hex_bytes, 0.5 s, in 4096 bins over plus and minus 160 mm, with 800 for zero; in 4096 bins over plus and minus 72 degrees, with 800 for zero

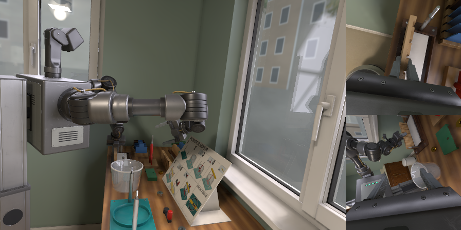R -31 299 1147, -83 45 33, 48 88 1, 86. L -324 503 1408, -11 88 46, 97 -1 25, 16. Base. Camera 580, 2 16 99, 100 -10 0

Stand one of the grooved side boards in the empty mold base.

8008008008008008003887B48038448028257FAFFF800800800
